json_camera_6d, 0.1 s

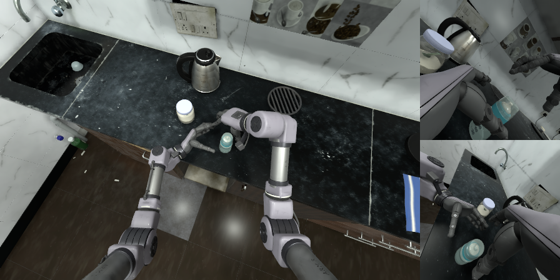R 71 -35 709, 0 36 93, -67 -69 27, 96, tips 15 -12 123, 26 105 124, 5 106 125, -16 106 122, -40 102 103. L 11 -10 791, 100 3 5, -1 95 -30, 96, tips 15 12 123, 26 -105 124, 5 -106 125, -16 -106 122, -40 -102 103. Base. Camera 844, 0 -36 -93
{"right": {"position": [0.071, -0.035, 0.709], "rotation": [-0.738, 0.628, -0.246, -0.674, -0.689, 0.266], "gripper": 0.096, "thumb": [0.015, -0.012, 0.123], "index": [0.026, 0.105, 0.124], "middle": [0.005, 0.106, 0.125], "ring": [-0.016, 0.106, 0.122], "little": [-0.040, 0.102, 0.103]}, "left": {"position": [0.011, -0.010, 0.791], "rotation": [0.054, -0.300, -0.952, -0.011, 0.954, -0.301], "gripper": 0.096, "thumb": [0.015, 0.012, 0.123], "index": [0.026, -0.105, 0.124], "middle": [0.005, -0.106, 0.125], "ring": [-0.016, -0.106, 0.122], "little": [-0.040, -0.102, 0.103]}, "base": [0.000, 0.000, 0.000]}

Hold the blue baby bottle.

{"right": {"position": [0.071, -0.034, 0.711], "rotation": [-0.738, 0.629, -0.246, -0.675, -0.688, 0.265], "gripper": 0.088, "thumb": [0.015, -0.004, 0.124], "index": [0.025, 0.097, 0.125], "middle": [0.005, 0.098, 0.125], "ring": [-0.015, 0.098, 0.122], "little": [-0.039, 0.096, 0.106]}, "left": {"position": [0.018, -0.006, 0.798], "rotation": [0.054, -0.300, -0.952, -0.011, 0.954, -0.301], "gripper": 0.096, "thumb": [0.015, 0.012, 0.123], "index": [0.026, -0.105, 0.124], "middle": [0.005, -0.106, 0.125], "ring": [-0.016, -0.106, 0.122], "little": [-0.040, -0.102, 0.103]}, "base": [0.000, 0.000, 0.000]}
